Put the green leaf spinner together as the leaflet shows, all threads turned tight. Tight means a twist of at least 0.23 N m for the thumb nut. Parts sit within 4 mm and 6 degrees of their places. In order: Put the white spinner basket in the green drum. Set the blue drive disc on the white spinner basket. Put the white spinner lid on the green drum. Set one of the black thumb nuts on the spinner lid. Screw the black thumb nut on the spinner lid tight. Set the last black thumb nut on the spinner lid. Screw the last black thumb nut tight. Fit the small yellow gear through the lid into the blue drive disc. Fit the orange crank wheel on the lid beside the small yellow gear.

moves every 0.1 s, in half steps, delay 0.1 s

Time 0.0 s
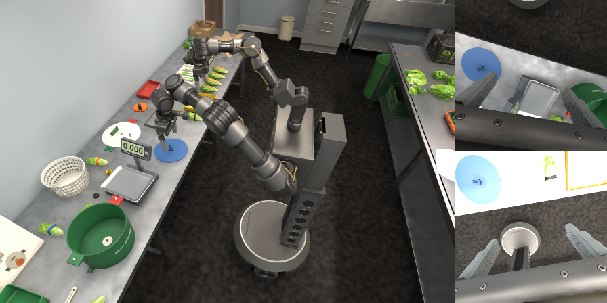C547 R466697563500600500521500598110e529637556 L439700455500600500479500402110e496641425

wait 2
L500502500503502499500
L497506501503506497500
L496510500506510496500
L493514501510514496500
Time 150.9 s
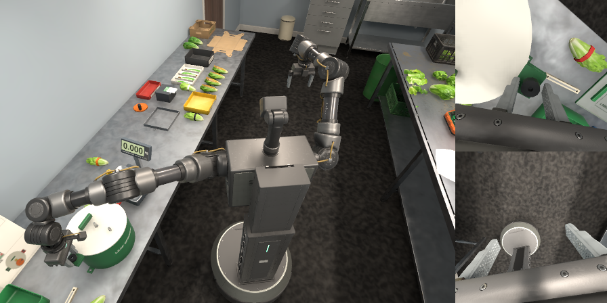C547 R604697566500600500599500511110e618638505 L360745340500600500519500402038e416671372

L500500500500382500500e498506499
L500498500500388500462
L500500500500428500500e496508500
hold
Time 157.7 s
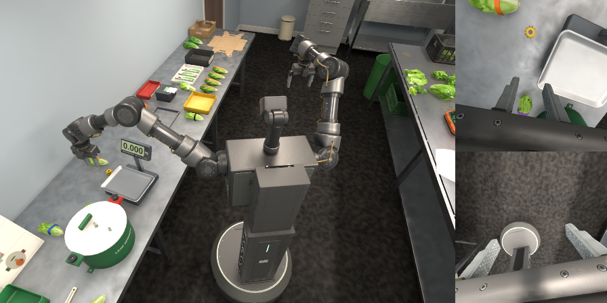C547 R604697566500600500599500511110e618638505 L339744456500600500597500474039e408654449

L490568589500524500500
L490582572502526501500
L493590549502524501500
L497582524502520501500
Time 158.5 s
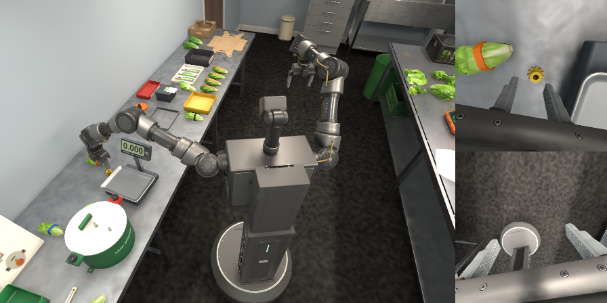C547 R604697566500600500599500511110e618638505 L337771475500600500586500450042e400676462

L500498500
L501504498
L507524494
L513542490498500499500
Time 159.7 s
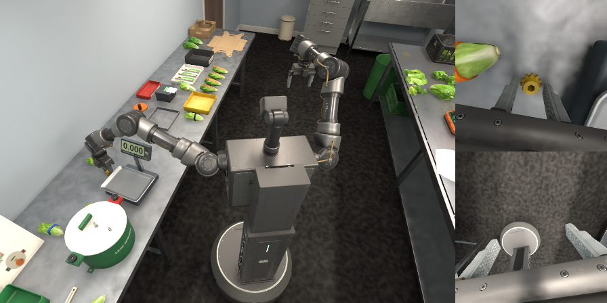C547 R604697566500600500599500511110e618638505 L339782474500600500587500450033e399682464

hold
hold
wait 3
L500472500
L500440500
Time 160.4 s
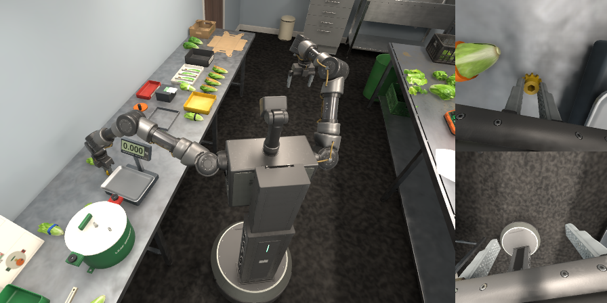C547 R604697566500600500599500511110e618638505 L339782474500600500587500450023e399682464

L500412500499496502500
L501398498500490500500
L502390496500488500500
L502388490498488499500
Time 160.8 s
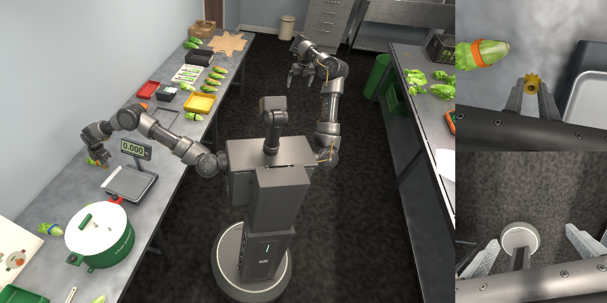C547 R604697566500600500599500511110e618638505 L339766474499600500588500453023e402671462

L507396473498488499500
L513404451500486500500
L521424427500486500500
L525444407500488500500
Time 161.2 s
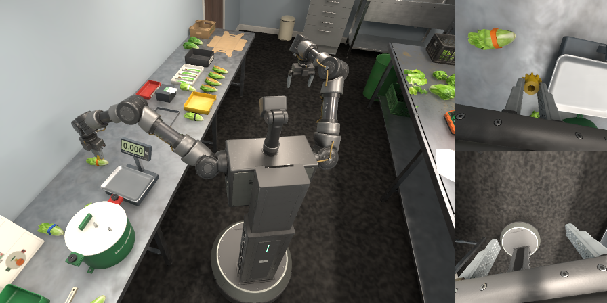C547 R604697566500600500599500511110e618638505 L340744468499600500592500461023e408657456

L525462396500488500500e523458466
L527472392499488497500
L527476392499488497500
L527476390498488499500
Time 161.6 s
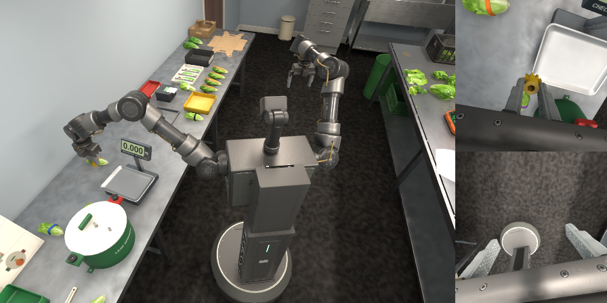C547 R604697566500600500599500511110e618638505 L345734447499600500595501470023e414647448

L529474391500490500500
L529474393500490500500
L529476393498488499500
L527476390498488499500
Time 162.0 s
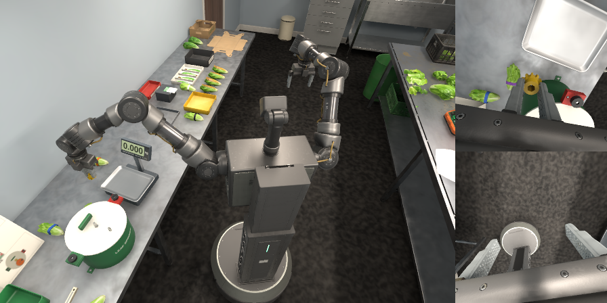C547 R604697566500600500599500511110e618638505 L351729424499600501597501478023e417641438

L527474392498490499500
L529474393500488500500
L531476392500488500500
L533478393498488499500
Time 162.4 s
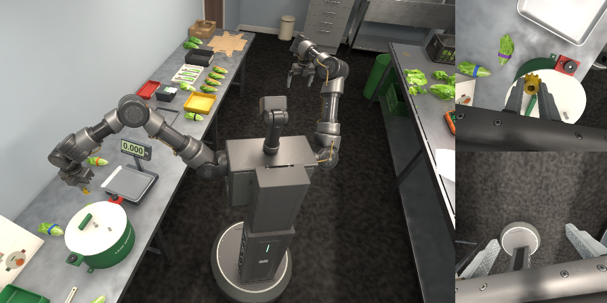C547 R604697566500600500599500511110e618638505 L357724401500600500599500486023e420637427

L537484394498490499500
L540490402500490500500
L539494421500490500500
L532496444
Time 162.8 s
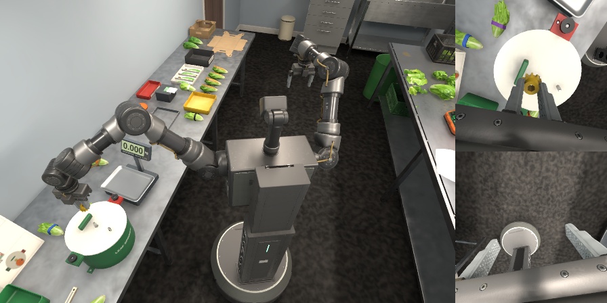C547 R604697566500600500599500511110e618638505 L365720379500600501600500494023e423636416

L516498472498498499500
L505500493498498499500
hold
hold
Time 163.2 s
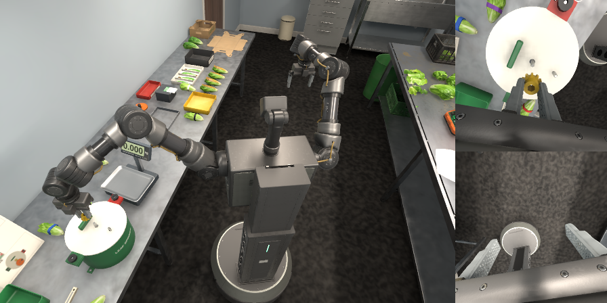C547 R604697566500600500599500511110e618638505 L369720371500600500600500497023e425636412

L500524504500502500500
L503546510500504500500
L501556513500506500500
L500552511
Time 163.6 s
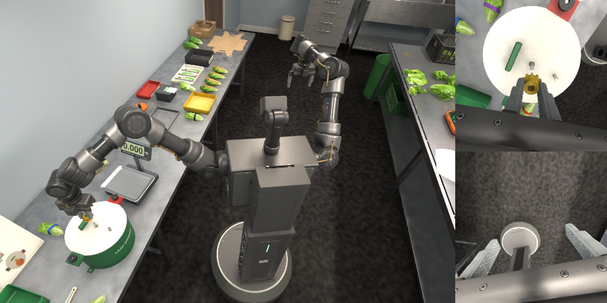C547 R604697566500600500599500511110e618638505 L369725372500600500600500496023e422637414

L500544506
L501536503
L500520500
hold
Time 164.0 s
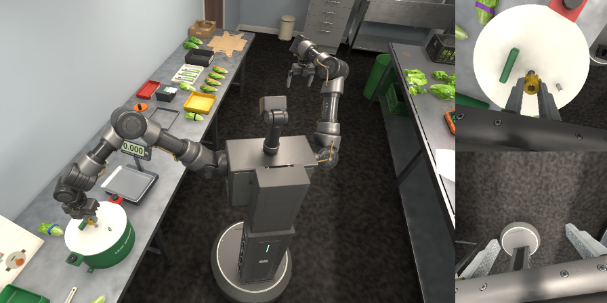C547 R604697566500600500599500511110e618638505 L369734374500600500600500494023e418640416

hold
hold
hold
L501504498
L503508499
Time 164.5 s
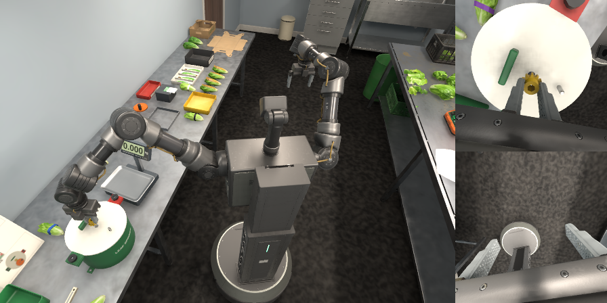C547 R604697566500600500599500511110e618638505 L369735374500600500600500494023e418641415

L502512501
L500512500
L500510500
L500510500
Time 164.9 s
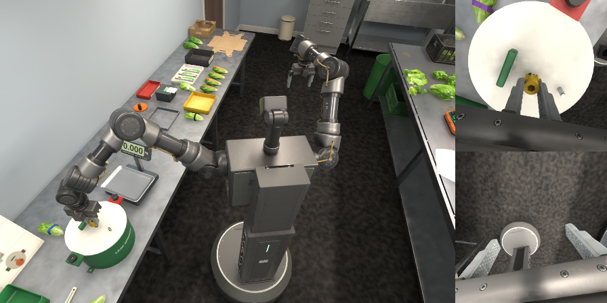C547 R604697566500600500599500511110e618638505 L369738374500600500600500494023e417642415

L500512500
L500512500
L500512500
L500510500
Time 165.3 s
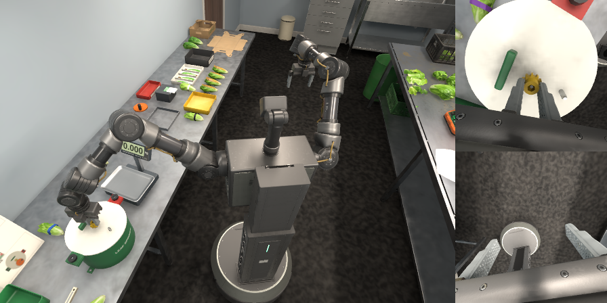C547 R604697566500600500599500511110e618638505 L369740374500600500600500494023e416643415

L502510501
L502510501
L501512498
L500512500
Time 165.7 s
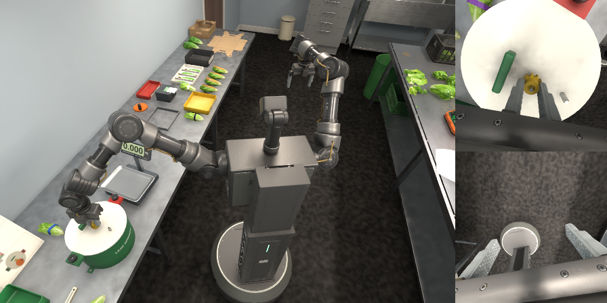C547 R604697566500600500599500511110e618638505 L369742374500600500600500494023e415644415

L500508500
hold
hold
L500502500500502500517
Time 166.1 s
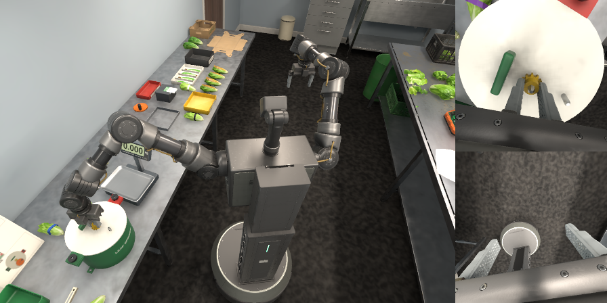C547 R604697566500600500599500511110e618638505 L369744374500600500600500494023e414644415

L500496500
L500472500500500500500
L498448504500498500500
L490448530500496500500
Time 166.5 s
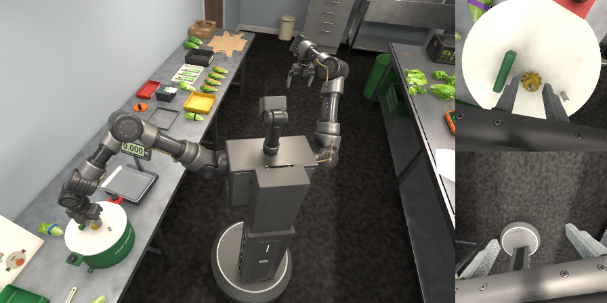C547 R604697566500600500599500511110e618638505 L369740374500600500600500494040e415643415

L481460562500492500500
L471474587500488500500
L465482602500486500500
L461482605500486500500
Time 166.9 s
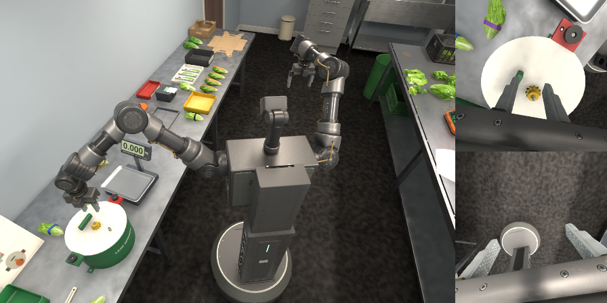C547 R604697566500600500599500511110e618638505 L364732388500600500600500501040e419639422

L464482604502488501500
L465480607502488501500
L466482605502486501500
L463482608500486500500
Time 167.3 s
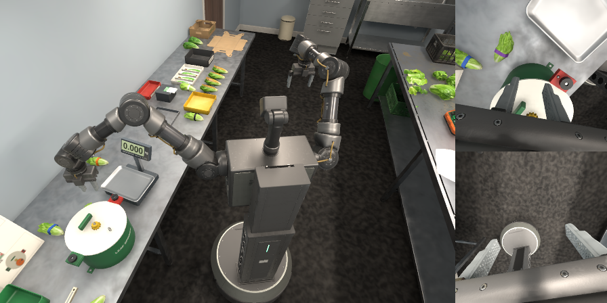C547 R604697566500600500599500511110e618638505 L357728411500600500599500510040e420638431

L463482608500486500500
L463482606502486501500
L465484607502486501500
L465482607502486501500
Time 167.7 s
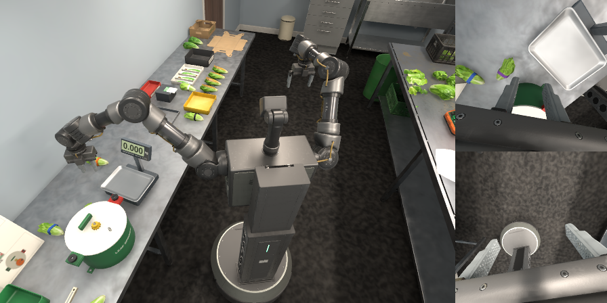C547 R604697566500600500599500511110e618638505 L349725434500600500598500521040e419639437

L464482604502486501500
L463482606502486501500
L463484606500488500503
L465484602500488500500
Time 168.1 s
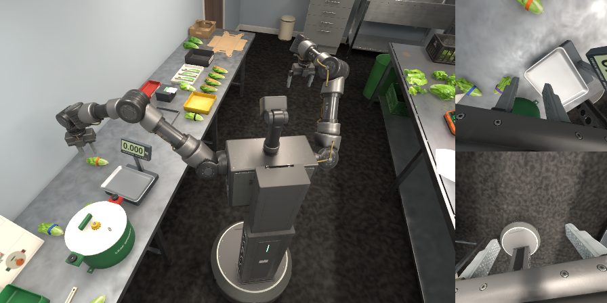C547 R604697566500600500599500511110e618638505 L341721456500600500595500531040e415644443

L469486591502488501500
L475488572502490501500
L485490548502494501500
L493496523
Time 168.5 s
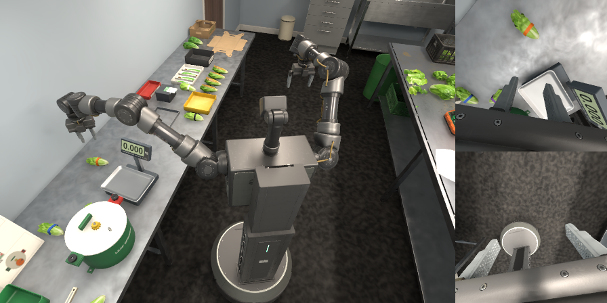C547 R604697566500600500599500511110e618638505 L335718474500600500592500538043e409653450

hold
hold
L500498500500500500500
hold
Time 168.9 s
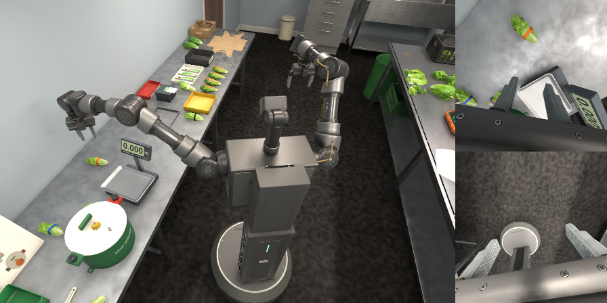C547 R604697566500600500599500511110e618638505 L335718476500600500592500539043e408655451

L500500500
hold
B505500499
B513500497
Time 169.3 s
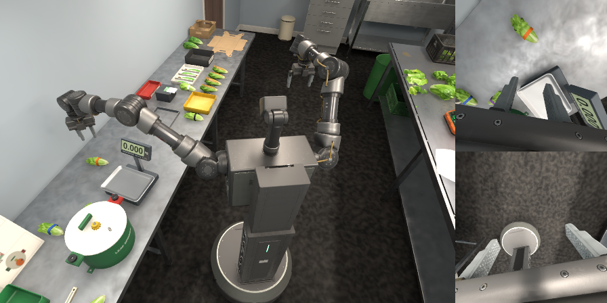C547 R604697566500600500599500511110e618638505 L335718476500600500592500539043e408655451

B522500494
B531500492
B540500490
B547499488
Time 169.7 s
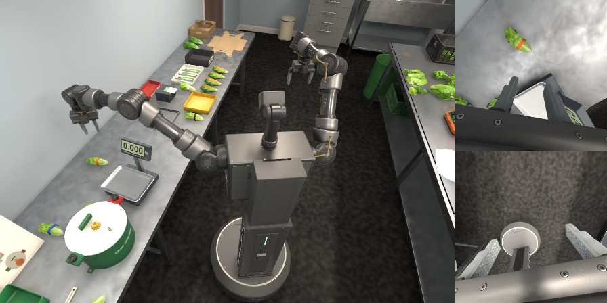C547 R606697576500600500600500509110e618638512 L335718490500600501593500537043e407655462

B553499486
B557499487
B563499487
B566499485
